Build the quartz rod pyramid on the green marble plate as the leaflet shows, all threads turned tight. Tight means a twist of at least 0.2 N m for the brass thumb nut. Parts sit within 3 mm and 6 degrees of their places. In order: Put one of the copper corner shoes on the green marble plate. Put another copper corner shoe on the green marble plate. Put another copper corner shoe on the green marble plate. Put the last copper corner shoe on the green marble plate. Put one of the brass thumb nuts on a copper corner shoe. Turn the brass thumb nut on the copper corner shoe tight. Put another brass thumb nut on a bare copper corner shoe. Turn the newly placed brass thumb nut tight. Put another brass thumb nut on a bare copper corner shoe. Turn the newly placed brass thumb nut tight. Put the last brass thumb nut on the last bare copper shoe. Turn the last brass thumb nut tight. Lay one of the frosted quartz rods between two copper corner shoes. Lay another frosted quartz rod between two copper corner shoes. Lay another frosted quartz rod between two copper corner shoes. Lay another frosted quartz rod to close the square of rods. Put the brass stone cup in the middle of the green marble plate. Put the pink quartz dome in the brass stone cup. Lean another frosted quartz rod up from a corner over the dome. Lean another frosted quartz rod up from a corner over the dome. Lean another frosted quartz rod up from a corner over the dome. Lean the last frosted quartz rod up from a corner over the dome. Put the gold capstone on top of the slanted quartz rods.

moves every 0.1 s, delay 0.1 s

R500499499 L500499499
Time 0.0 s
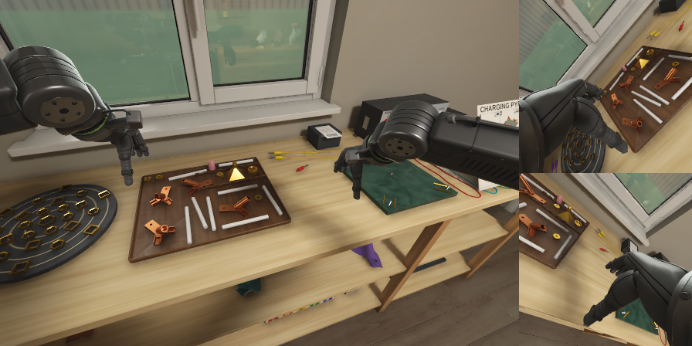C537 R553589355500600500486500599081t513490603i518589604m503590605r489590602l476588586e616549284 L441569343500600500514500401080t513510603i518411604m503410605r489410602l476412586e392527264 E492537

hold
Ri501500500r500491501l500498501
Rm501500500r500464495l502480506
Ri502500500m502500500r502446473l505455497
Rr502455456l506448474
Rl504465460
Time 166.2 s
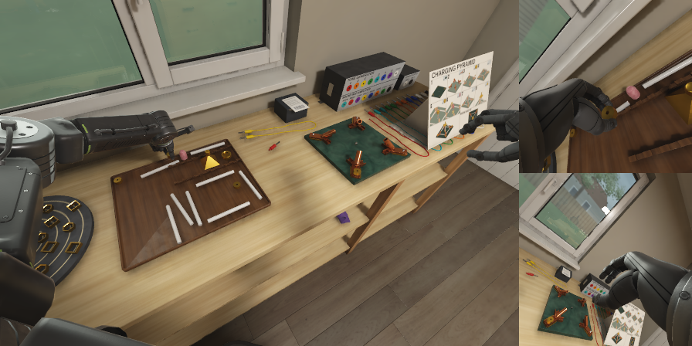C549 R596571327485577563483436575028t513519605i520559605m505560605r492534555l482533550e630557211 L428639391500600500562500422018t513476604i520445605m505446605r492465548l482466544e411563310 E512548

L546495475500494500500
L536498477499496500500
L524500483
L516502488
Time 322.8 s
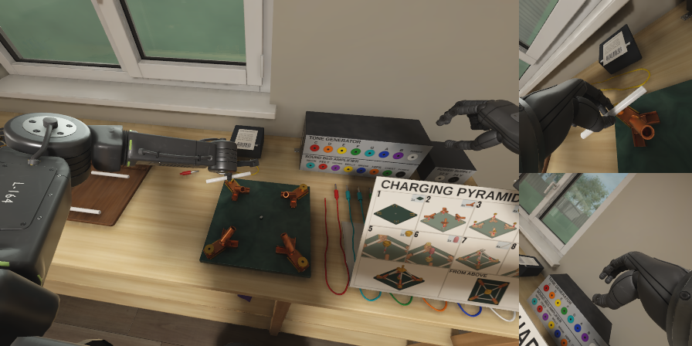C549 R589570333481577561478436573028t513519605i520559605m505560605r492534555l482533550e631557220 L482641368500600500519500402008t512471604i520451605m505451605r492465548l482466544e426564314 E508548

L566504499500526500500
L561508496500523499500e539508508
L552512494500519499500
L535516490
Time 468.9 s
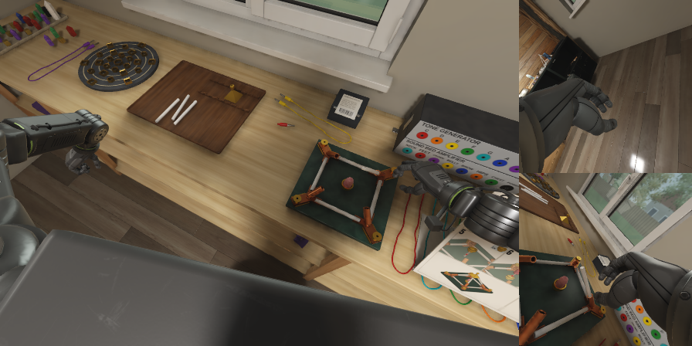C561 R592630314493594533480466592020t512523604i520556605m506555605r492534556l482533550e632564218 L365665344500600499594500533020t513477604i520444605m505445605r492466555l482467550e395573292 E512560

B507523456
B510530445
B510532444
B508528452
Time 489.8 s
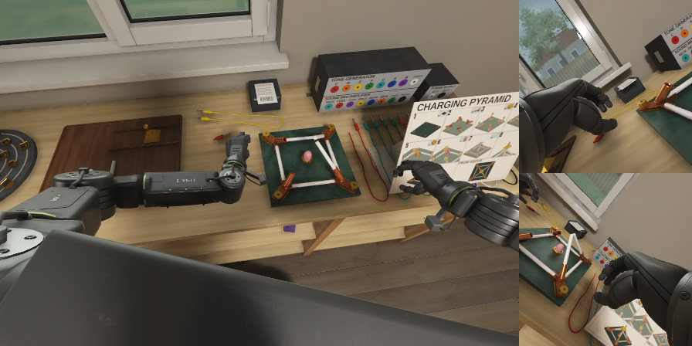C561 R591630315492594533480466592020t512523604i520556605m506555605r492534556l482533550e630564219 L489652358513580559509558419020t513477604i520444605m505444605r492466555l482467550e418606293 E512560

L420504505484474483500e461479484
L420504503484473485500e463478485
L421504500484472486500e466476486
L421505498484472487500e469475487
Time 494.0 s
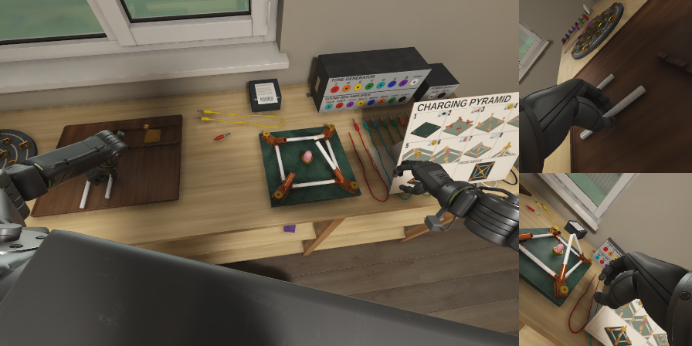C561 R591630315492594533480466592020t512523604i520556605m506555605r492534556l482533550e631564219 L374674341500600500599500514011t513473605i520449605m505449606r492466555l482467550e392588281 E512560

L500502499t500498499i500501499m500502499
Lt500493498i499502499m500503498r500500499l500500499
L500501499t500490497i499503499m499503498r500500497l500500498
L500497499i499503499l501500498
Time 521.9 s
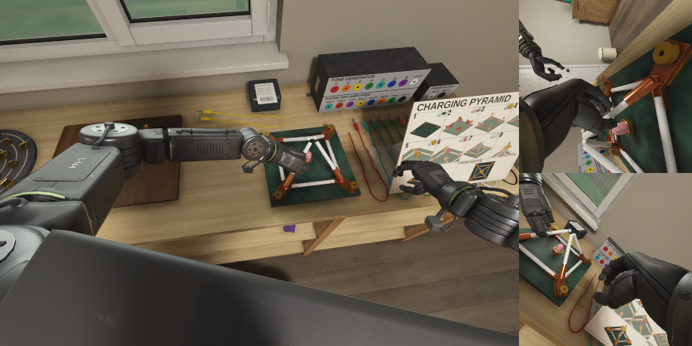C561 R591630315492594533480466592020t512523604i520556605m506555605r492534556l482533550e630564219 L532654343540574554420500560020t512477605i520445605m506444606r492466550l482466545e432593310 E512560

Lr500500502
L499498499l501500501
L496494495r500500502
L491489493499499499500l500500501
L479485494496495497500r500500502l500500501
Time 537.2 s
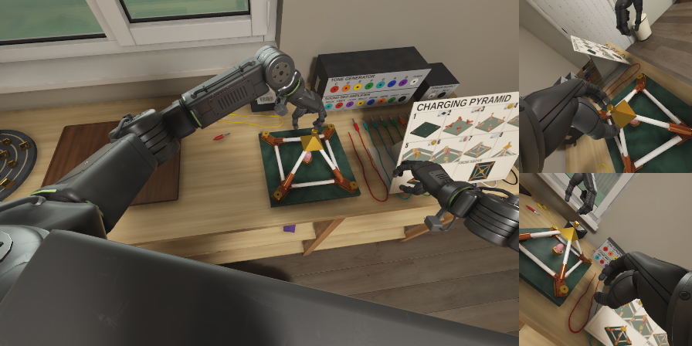C561 R590630315492594533480466592020t512523604i520556605m506555605r492534556l482533550e630564219 L529621352501600501401501489052t513493605i520428606m505428606r492467555l482467549e443590314 E512560

L438489475499501500500e435491488
L443494477e441489486
L453498480
L462501484
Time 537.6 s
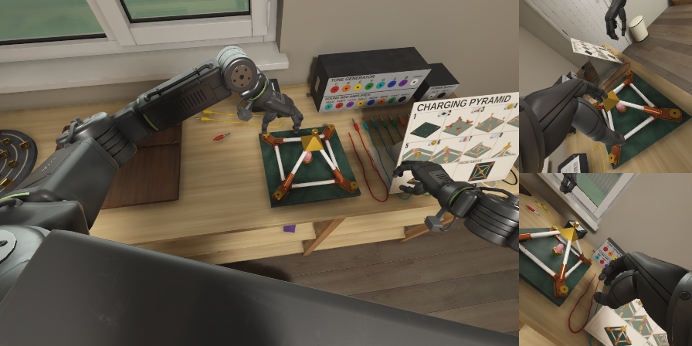C561 R591631315492594533480466592020t512523604i520556605m506555605r492534556l482533550e630564219 L514619346501600501401501489069t513502604i520420606m505420606r492467555l482467550e428589311 E512560

L474503489
L483504493
L491503496
hold
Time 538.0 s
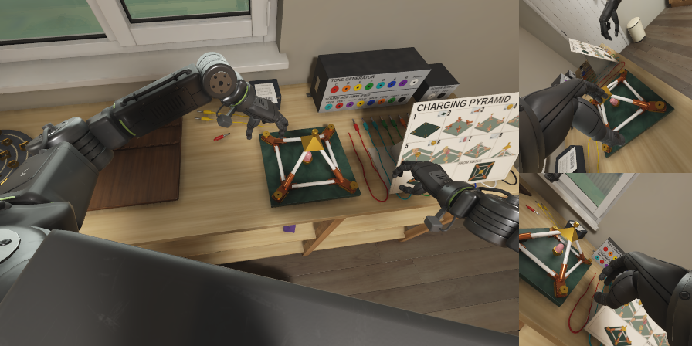C561 R591631315492594533480466592020t512523604i520556605m506555605r492534556l482533550e630565219 L506620343501600500401501490070t513502604i520420606m505420606r492467555l482467550e418588307 E512560

hold
hold
hold
hold
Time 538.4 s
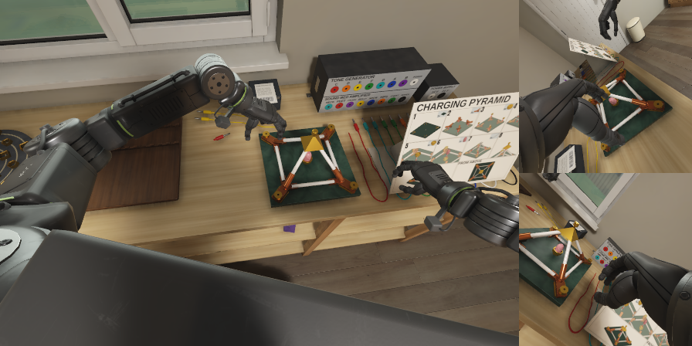C561 R591631315492594533480466592020t512523604i520556605m506555605r492534556l482533550e630565219 L505621343501600500401501490070t513502604i520420606m505420606r492467555l482467550e417588307 E512560

hold
hold
hold
hold
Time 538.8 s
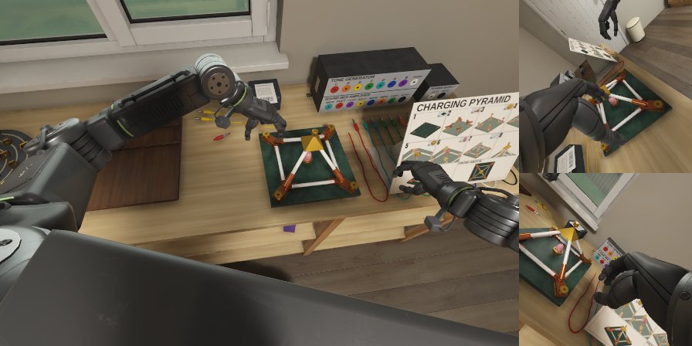C561 R591631315492594533480466592020t512523604i520556605m506555605r492534556l482533550e630565219 L505621343501600500401501490070t513502604i520420606m505420606r492467555l482467550e417588307 E512560

done
